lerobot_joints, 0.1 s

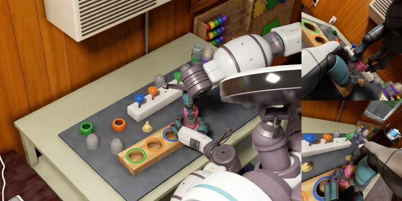R joints 127 57 -110 128 54 -99 127, 631 -281 123, 1 0 -100, 58 -81 1, 43, tips 14 25 152, 31 87 155, 6 89 155. L joints 58 5 -75 106 -47 -79 153, 622 -277 73, 69 -69 -23, -71 -71 0, 45, tips 20 -25 153, 30 -90 155, 6 -91 155. Torso joints 390. Base. Camera -217 691 1269, 56 -51 -66, -67 -74 1
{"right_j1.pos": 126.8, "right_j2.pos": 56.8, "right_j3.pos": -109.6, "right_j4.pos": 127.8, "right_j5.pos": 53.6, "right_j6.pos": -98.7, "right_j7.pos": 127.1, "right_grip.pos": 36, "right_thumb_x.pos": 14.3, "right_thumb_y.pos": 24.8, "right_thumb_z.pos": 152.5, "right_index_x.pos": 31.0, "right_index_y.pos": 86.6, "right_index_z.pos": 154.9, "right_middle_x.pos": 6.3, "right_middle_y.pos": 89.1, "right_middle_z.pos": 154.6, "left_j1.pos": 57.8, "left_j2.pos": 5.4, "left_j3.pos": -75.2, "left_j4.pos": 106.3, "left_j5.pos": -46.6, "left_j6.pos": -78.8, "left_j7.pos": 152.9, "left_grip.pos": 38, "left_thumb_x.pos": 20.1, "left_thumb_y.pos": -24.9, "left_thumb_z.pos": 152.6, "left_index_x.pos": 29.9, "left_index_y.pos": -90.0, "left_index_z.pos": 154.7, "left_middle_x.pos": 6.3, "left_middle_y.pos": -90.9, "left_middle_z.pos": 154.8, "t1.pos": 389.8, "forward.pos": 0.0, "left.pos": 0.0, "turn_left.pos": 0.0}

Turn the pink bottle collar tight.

{"right_j1.pos": 126.8, "right_j2.pos": 56.5, "right_j3.pos": -109.5, "right_j4.pos": 127.4, "right_j5.pos": 54.0, "right_j6.pos": -99.1, "right_j7.pos": 127.3, "right_grip.pos": 37, "right_thumb_x.pos": 14.4, "right_thumb_y.pos": 24.2, "right_thumb_z.pos": 152.5, "right_index_x.pos": 31.0, "right_index_y.pos": 87.6, "right_index_z.pos": 154.9, "right_middle_x.pos": 6.3, "right_middle_y.pos": 90.1, "right_middle_z.pos": 154.6, "left_j1.pos": 57.6, "left_j2.pos": 5.0, "left_j3.pos": -75.1, "left_j4.pos": 106.0, "left_j5.pos": -47.2, "left_j6.pos": -79.8, "left_j7.pos": 153.0, "left_grip.pos": 38, "left_thumb_x.pos": 20.1, "left_thumb_y.pos": -24.2, "left_thumb_z.pos": 152.6, "left_index_x.pos": 28.9, "left_index_y.pos": -90.5, "left_index_z.pos": 154.8, "left_middle_x.pos": 6.3, "left_middle_y.pos": -91.8, "left_middle_z.pos": 154.8, "t1.pos": 389.7, "forward.pos": 0.0, "left.pos": 0.1, "turn_left.pos": 0.0}
